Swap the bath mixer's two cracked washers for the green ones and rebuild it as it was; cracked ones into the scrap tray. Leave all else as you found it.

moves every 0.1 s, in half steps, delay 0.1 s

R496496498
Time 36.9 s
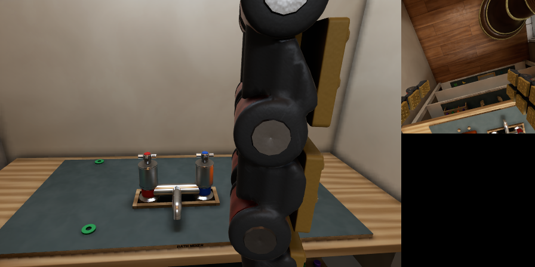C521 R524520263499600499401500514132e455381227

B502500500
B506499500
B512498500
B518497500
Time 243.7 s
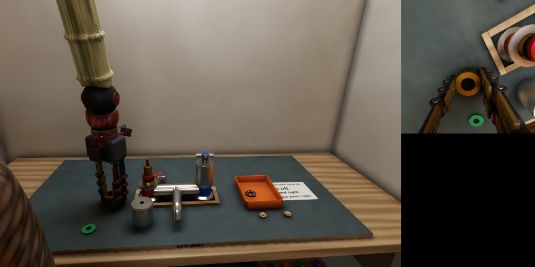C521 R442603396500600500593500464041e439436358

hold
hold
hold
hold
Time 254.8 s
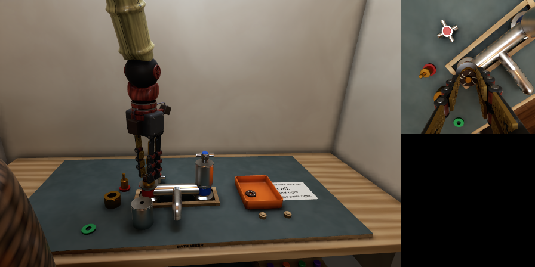C521 R466587402499600500585501448030e454426352

hold
hold
hold
hold
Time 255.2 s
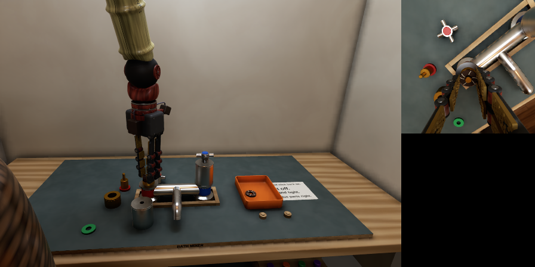C521 R466587402500600500585501448030e454426352

R501480497
R501460497
R510434501500506500500
R522422500500512500500
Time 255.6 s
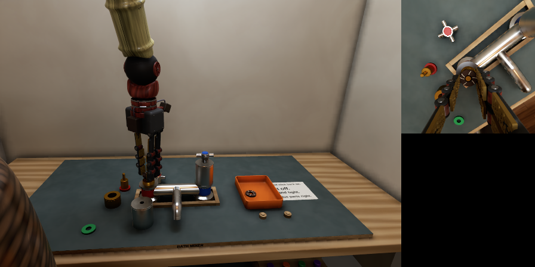C521 R466584402500600500585501448030e454423351

R550418503500522500500
R578426506500528500500
R603444511498532501500
R613462511498534501500
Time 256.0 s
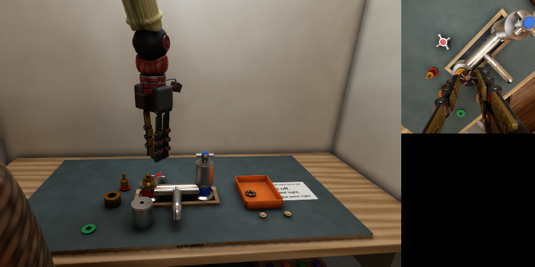C521 R475569402500600501578501437030e457414344

R618478511499534498500
R616486509501534497500
R616492509501534497500
R615496507499534498500
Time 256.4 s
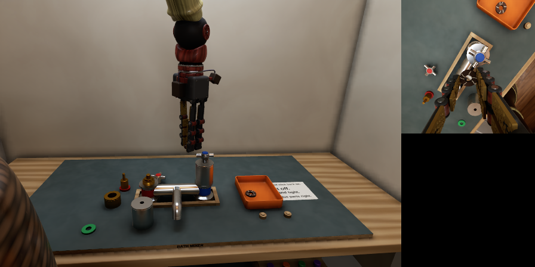C521 R498564405499600500561501421030e468415343

R616500509499532498500
R615504510502530499500
R613512511502530499500
R610520511501530497500
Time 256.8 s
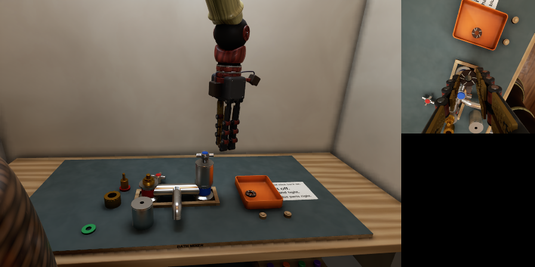C521 R522564407499600500542500409030e481422343

R604538508501528497500
R597554508501526497500
R578574506502524499500
R558586504501522497500
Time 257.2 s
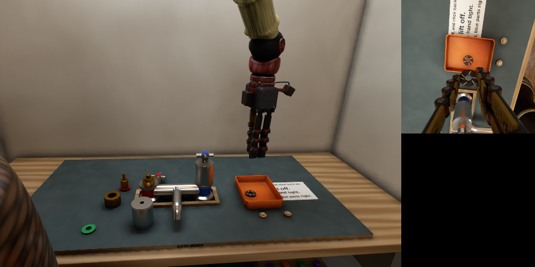C521 R544572410499600499523500403030e493436345

R530586502501516497500
R513570501502510496500
R500538500503506498500
hold
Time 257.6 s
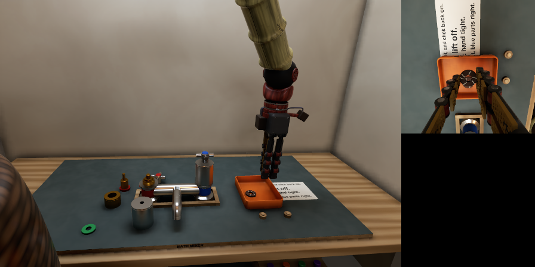C521 R553589411499600499511499401030e500453348

hold
hold
hold
hold
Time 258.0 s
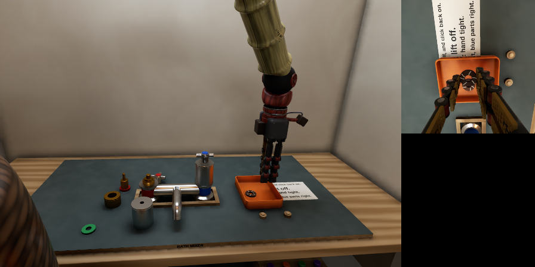C521 R553590411500600500509500400030e500454348

hold
R494496499
hold
hold
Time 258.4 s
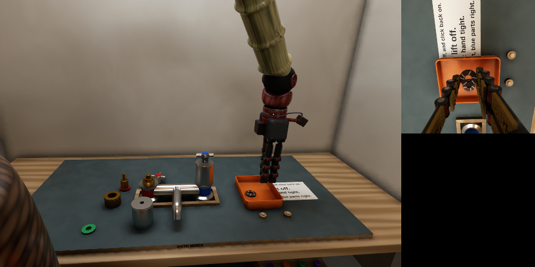C521 R553591411500600500510500400030e500455348

hold
R496516498
R496538498
R495556496
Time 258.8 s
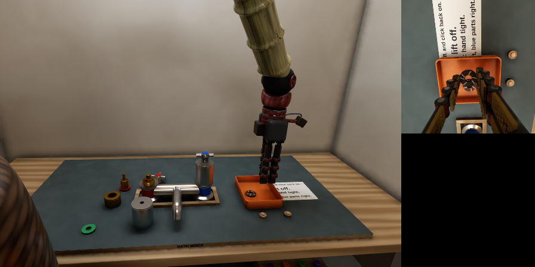C521 R552593411499600500510500400030e500455348

R499552498
R499538498
R498522497501500497510
R496506498
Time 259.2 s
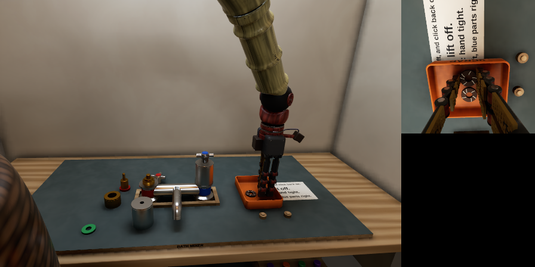C521 R552603411499600500510500400030e501464349

R496500498
hold
hold
hold
